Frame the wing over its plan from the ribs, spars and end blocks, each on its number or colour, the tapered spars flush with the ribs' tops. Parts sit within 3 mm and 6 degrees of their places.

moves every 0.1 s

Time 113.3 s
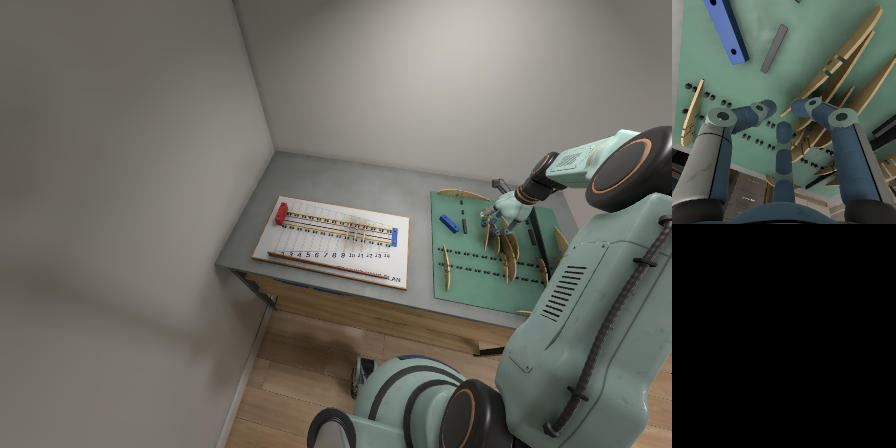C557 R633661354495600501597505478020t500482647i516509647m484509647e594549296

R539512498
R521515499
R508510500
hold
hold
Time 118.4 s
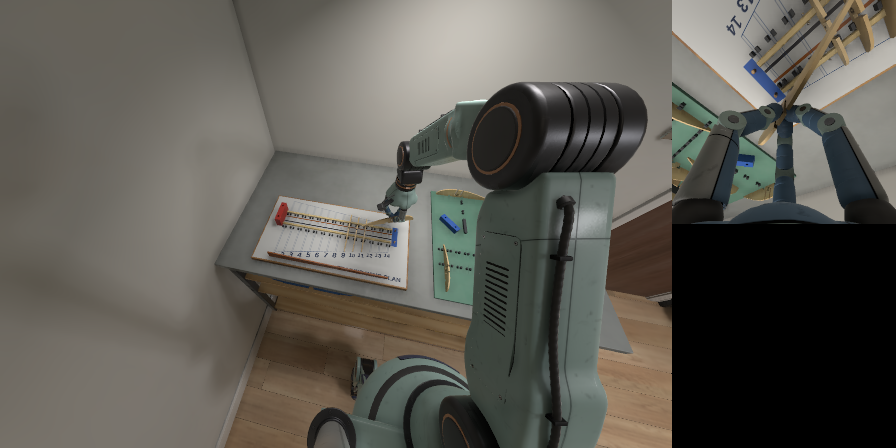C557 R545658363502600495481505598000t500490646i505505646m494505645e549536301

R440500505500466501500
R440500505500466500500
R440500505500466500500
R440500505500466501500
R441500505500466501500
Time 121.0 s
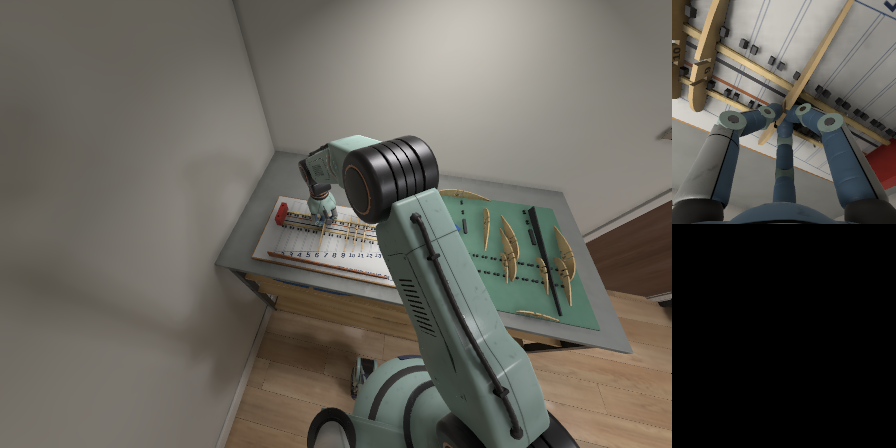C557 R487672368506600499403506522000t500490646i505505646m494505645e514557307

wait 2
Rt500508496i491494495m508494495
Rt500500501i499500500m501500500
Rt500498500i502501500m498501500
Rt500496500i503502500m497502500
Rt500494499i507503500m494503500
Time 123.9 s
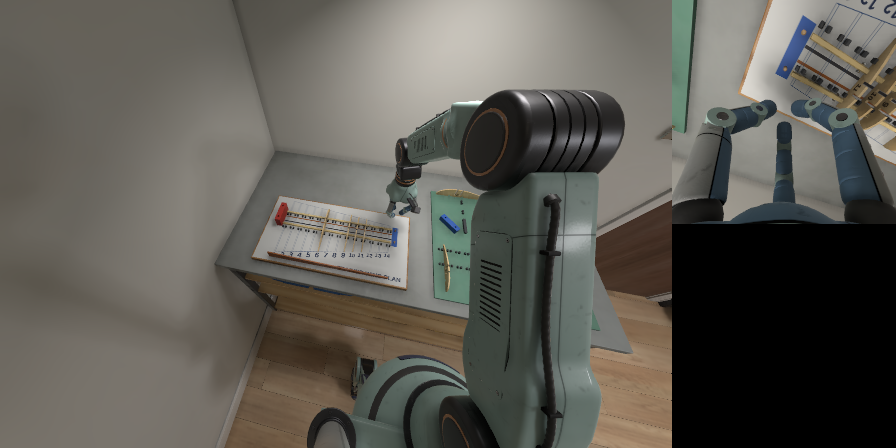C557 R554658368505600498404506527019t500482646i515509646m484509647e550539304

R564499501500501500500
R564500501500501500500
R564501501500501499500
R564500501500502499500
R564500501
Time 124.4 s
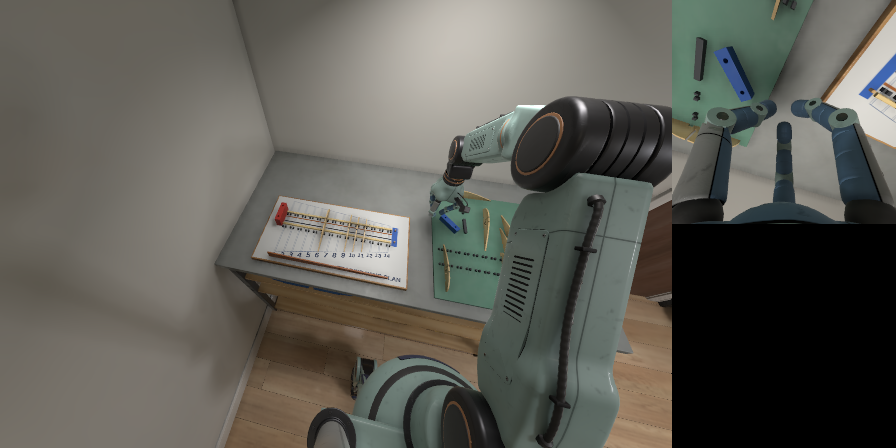C557 R590658368505600498404506529019t500482646i515509646m484509647e568542303

R564500501
R565500502501501499500
R565500501
R563501501500501500500
R559506501500502500500
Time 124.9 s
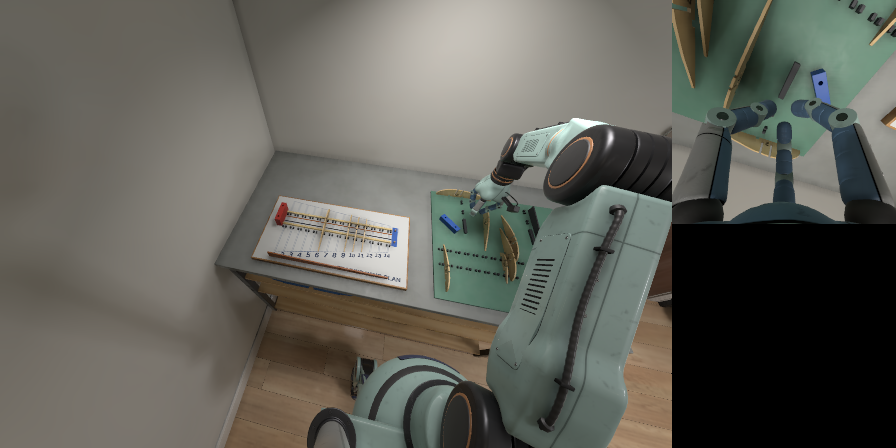C557 R625658369505600498405505530019t500482646i515509646m484509647e586552304

R550513501
R532518501
R515519501
R505513500
hold
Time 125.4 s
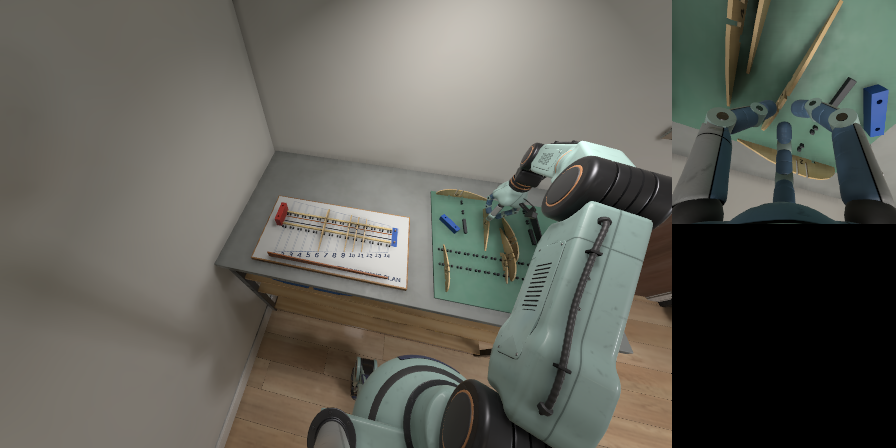C557 R641666368505600498405505532019t500482646i515509646m484509647e595565305

hold
hold
R499506501
R499512501
R500514500
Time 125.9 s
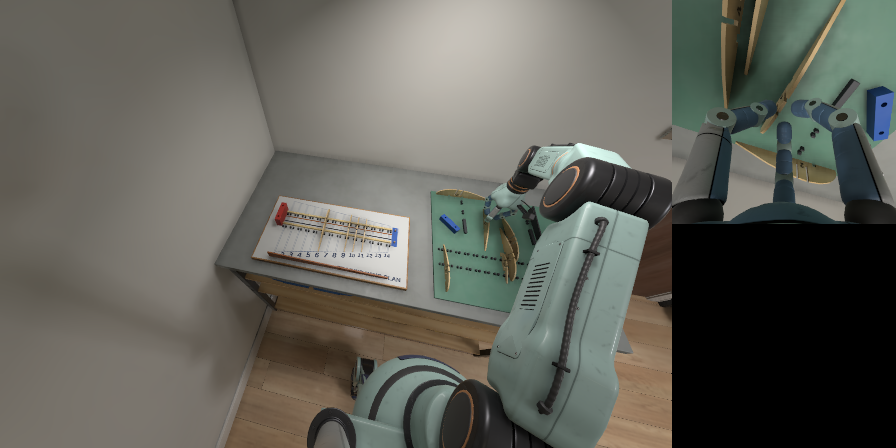C557 R640669369505600498405506532019t500482646i515509646m484509647e595566305

R500512500
R500511500
R500510500
R500507500
hold
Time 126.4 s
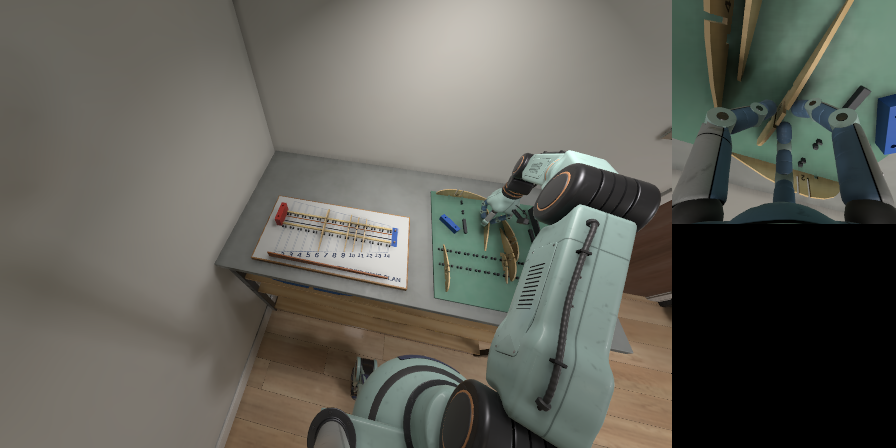C557 R640674369505600498405506532019t500482646i515509646m484509647e595569306

hold
Rt500504500i496498500m504497500
hold
Rt500504500i496498500m504497500
Rt500504500i496497500m505497500
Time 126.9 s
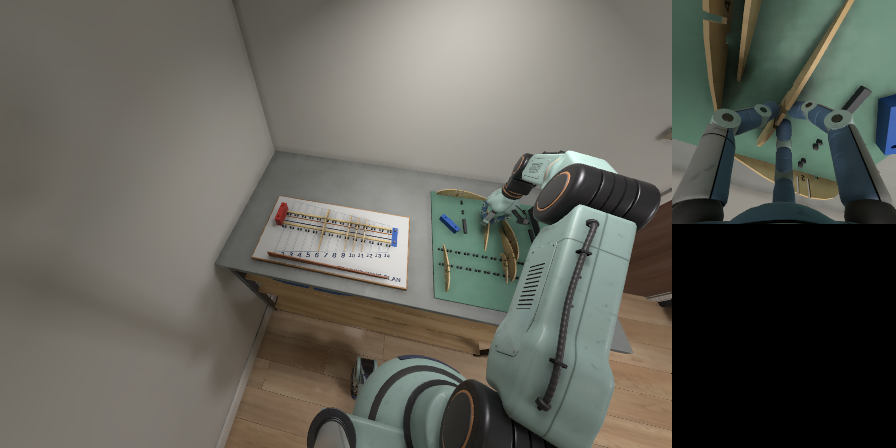C557 R640674369505600498405506532011t500486646i511507646m488507647e595569306

Rt500504500i496497500m505498500
Rt500504500i496497500m505497500
Rt500501500i499499499m502499499
Rt500506497i493495495m507495495
Rt500512493i486492490m513491490
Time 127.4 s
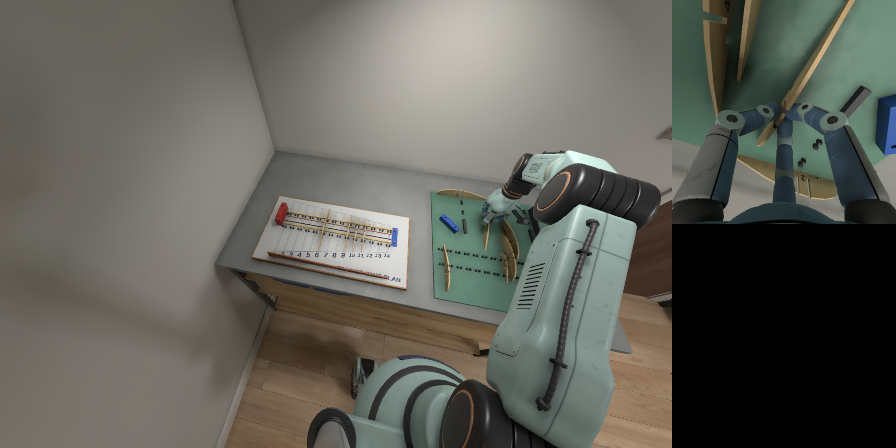C557 R640674369505600498405506532002t500489647i507505645m494505646e595569306

Rt500515491i483489488m516489488
Ri486490490
Ri485490490m516490489
hold
hold
R500488500
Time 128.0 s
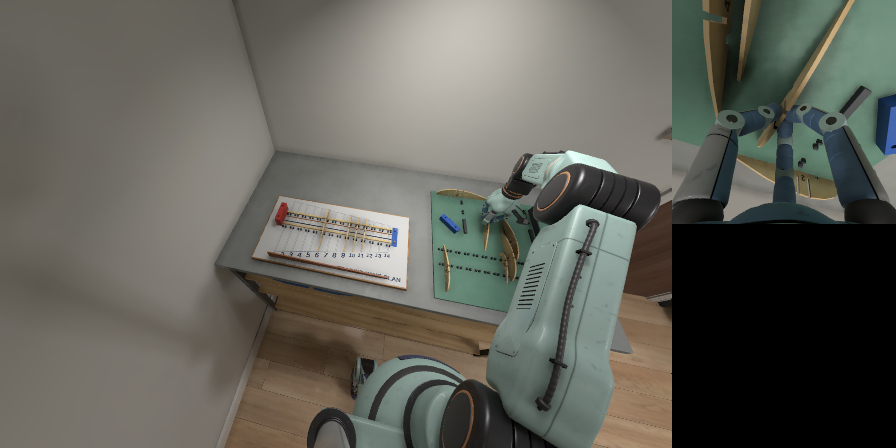C557 R640674369505600498405506532000t500490646i506504645m495504645e595569306

R500476500
R498468500
R493467500i485490489
R473475500
R451485500500499500500
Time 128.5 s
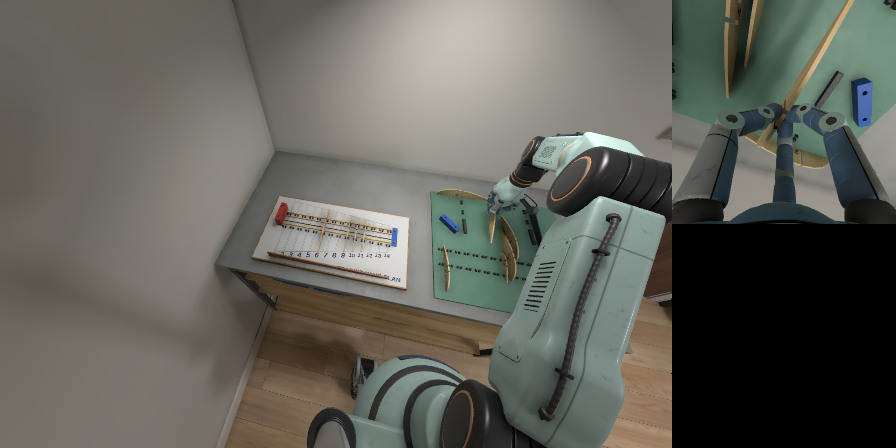C557 R635660369505600498405505532000t500490646i506504645m495504645e591558304

R438492500
R434497499500499500500
R433500499
R433500500499498500500
R433500500
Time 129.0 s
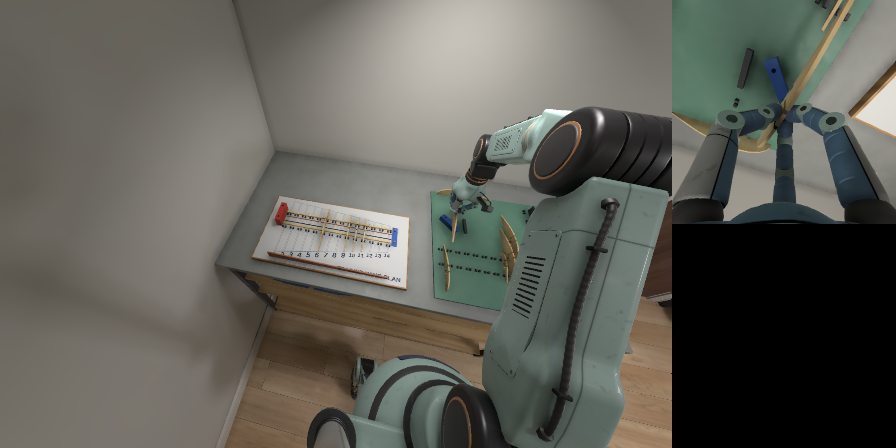C557 R599658369506600499405506529000t500490646i506504645m495504645e572544304

R433500500500499501500
R432500499500499501500
R433500499500499501500
R433500500500498501500
R433500500
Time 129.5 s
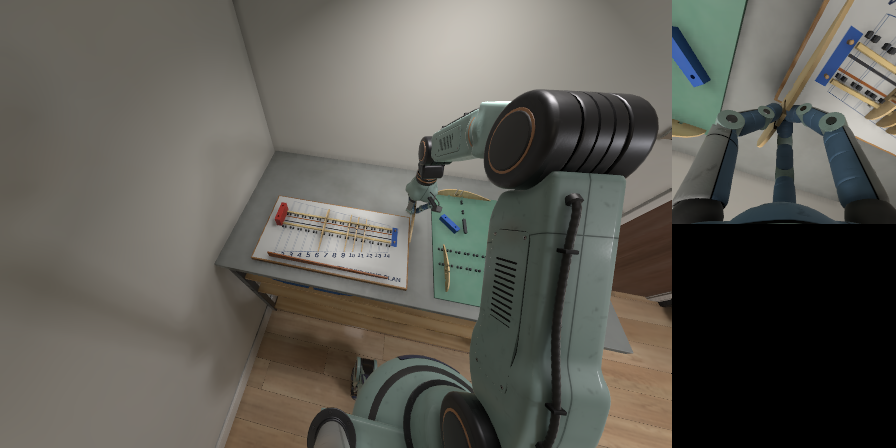C557 R566658369506600499404506527000t500490646i506504645m495504645e554539304

R433500500
R433500500500499501500
R434500499500498501500
R434500499
R432500500500499501500
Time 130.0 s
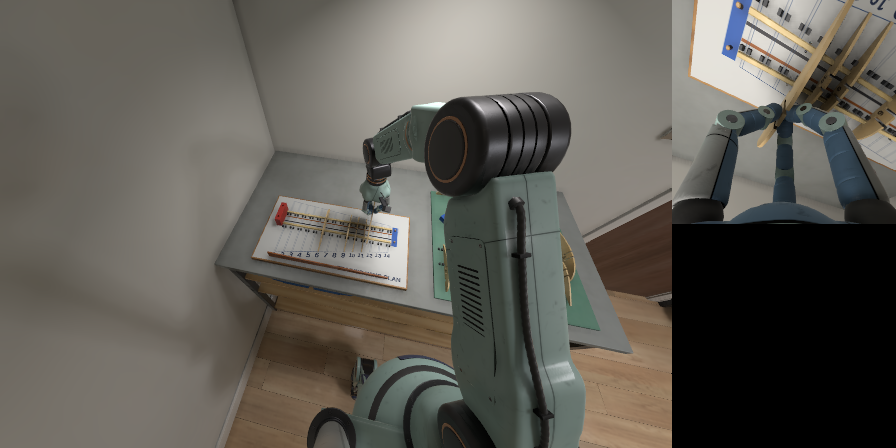C557 R526658370506600499403506525000t500490646i506504645m495504645e536541304

R432500500
R433500500500498500500
R434501500
R438504499500499501500
R445507499500499501500
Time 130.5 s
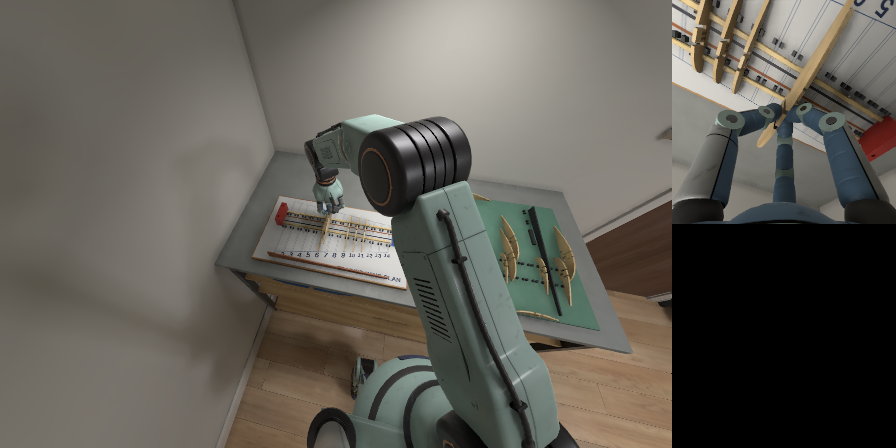C557 R490658370506600499403506523000t500490646i506504645m495504645e517549304

R465512500
R484517500
R496513500
R500505501
R500501500
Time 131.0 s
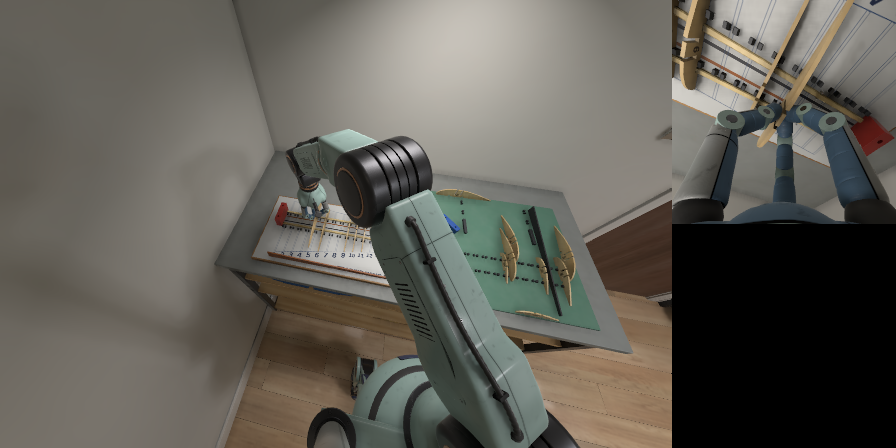C557 R480664370506600499403506522000t500490646i506504645m495504645e511556306

hold
hold
hold
R501508501499500500500
R501515501498500500500
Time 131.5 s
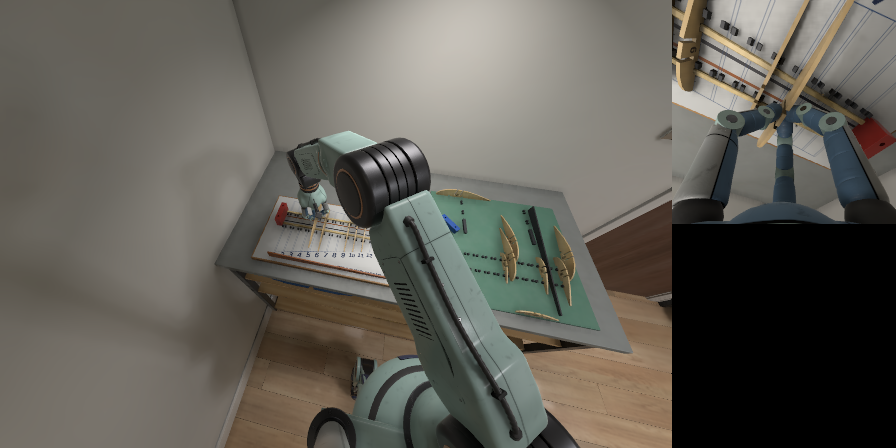C557 R480667370505600498403506522000t500490646i506504645m495504645e511557306

R500514500
R500509500
R500508499
R500507500
R500505500
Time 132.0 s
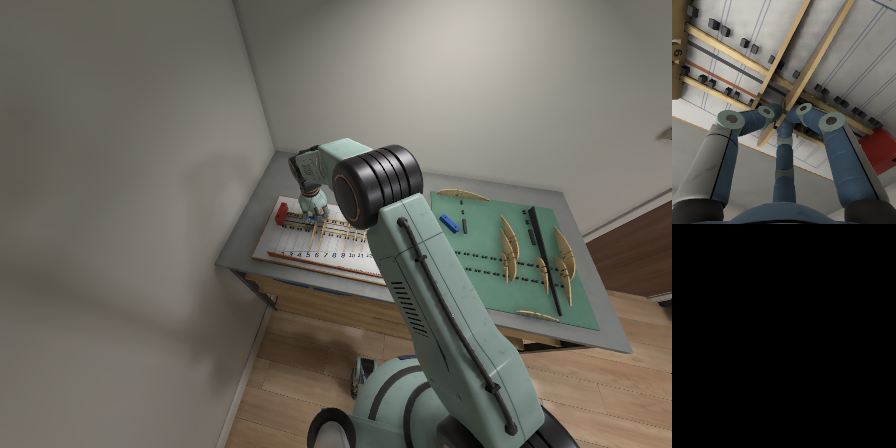C557 R480672370505600498403506522000t500490646i506504645m495504645e511561308

R500504500
hold
hold
Rt500510494i488492492m512492492
Rt500504499i496497498m504497498
Rt500499500i501501500m499501500
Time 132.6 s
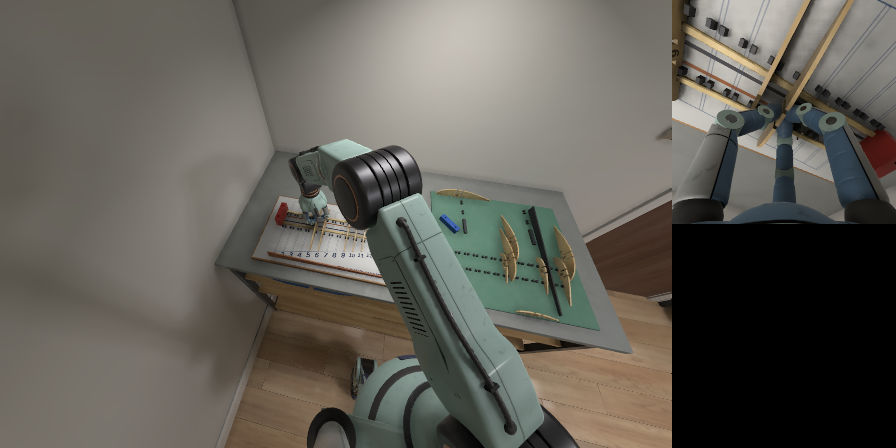C557 R480672370505600498403506522001t500489646i506504645m494504645e511561308

Rt500497500i503502500m497502500
hold
hold
Rm498501500
Ri503501501m497501501
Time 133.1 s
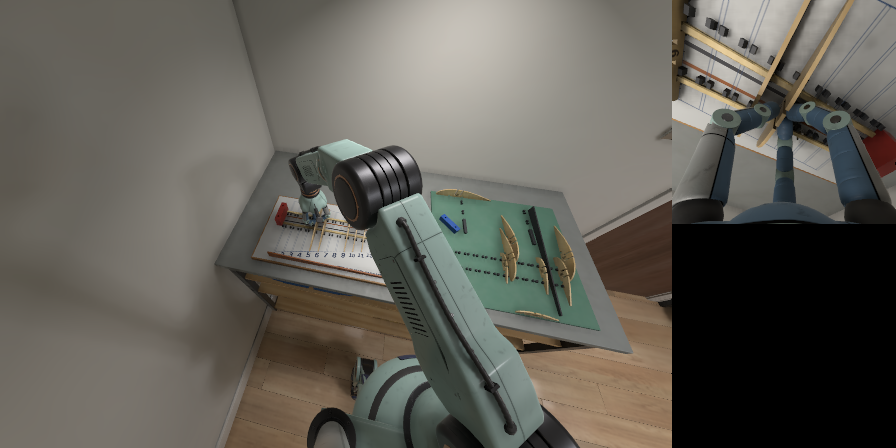C557 R480672370505600498403506522007t500486646i509506645m491507645e511561308

Ri503501501m497501501
Rt500499500i503501501m497501501
hold
R500498500i502500501
R500490500
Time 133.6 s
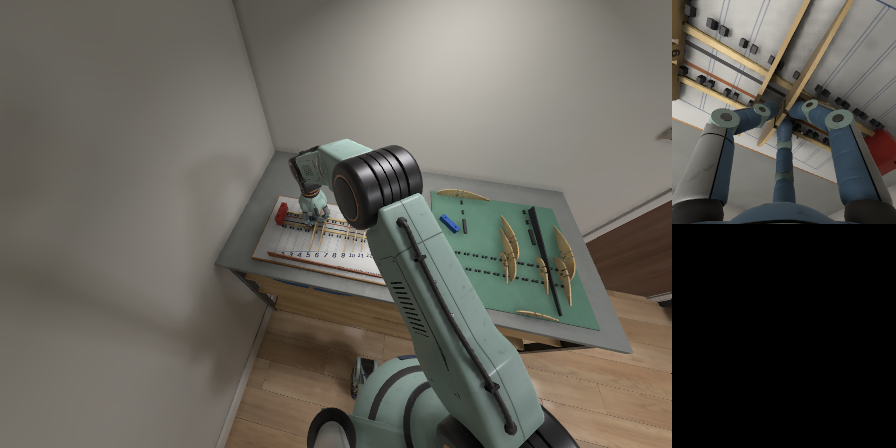C557 R480672370505600498403506522013t500485646i512507646m488508646e511561308

R500479500
R500471500m499500500
R504469500500502500500t500497500i503502500m497501500
R523477499500512500500
R544488498500522500500
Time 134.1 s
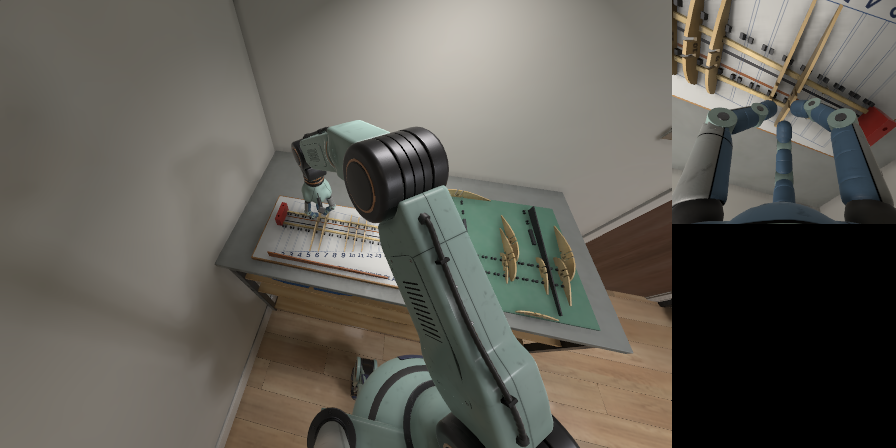C557 R487658370505600498406505533018t500483646i515509647m486509646e515552305

R558495497500528500500
R563498497500531500500
R564500497499531499500
R564500497499531499500
R565500496500532500500
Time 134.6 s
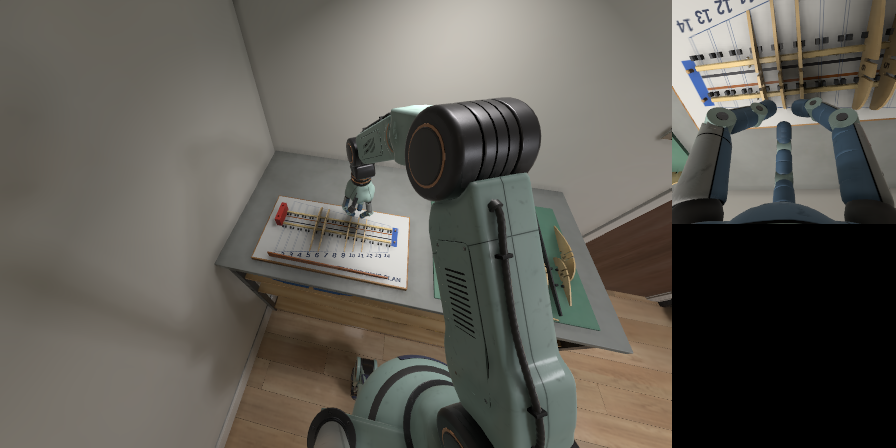C557 R521658367503600495440505580019t500482646i516509647m485509646e533542304

R565500496500532500500
R565500497500532499500
R564500497500532499500
R564500496500532499500
R564500497500531499500
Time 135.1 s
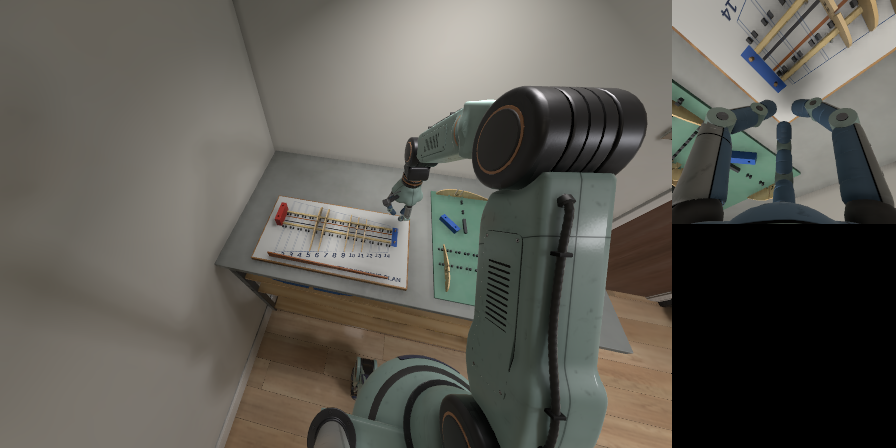C557 R553658365500600495491505599019t500482646i516509647m485509646e551538303

R564500497500531500500
R564500497500532500500
R565500496499532499500
R564500496499531499500
R565500496500532499500
